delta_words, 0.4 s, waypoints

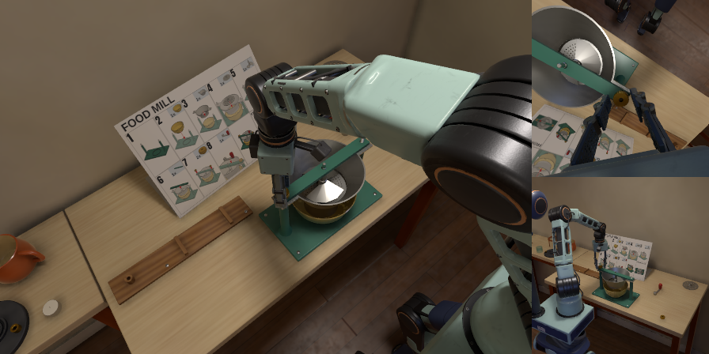R -17 645 410, 1 100 -1, -13 0 -99, 42. Base. Camera 850, -7 82 57, 100 8 0

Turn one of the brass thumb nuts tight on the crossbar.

R right 0 ccw 50 B500500500
